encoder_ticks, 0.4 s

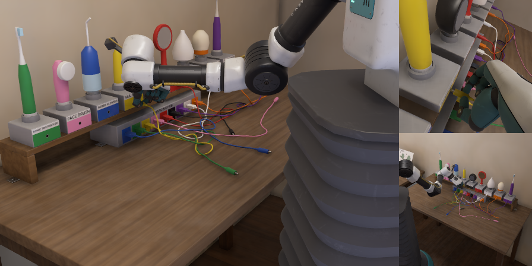R joints 19 30 70 -13 -93 124, 418 -590 93, 27 -21 -94, -62 -78 -1, 0, tips 18 34 107, 19 53 109, 6 45 62, -10 43 55, -22 42 50. Torso joints 427. Base. Camera 370 706 533, -8 -92 -38, -100 9 -1
2261,2385,2842,1899,989,3461,0,18,34,107,19,53,109,6,45,62,-10,43,55,-22,42,50,427,0,0,2048

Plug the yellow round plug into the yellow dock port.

2271,2384,2829,1895,994,3458,0,21,55,93,24,31,91,6,45,63,-10,43,55,-21,42,50,427,0,0,2048
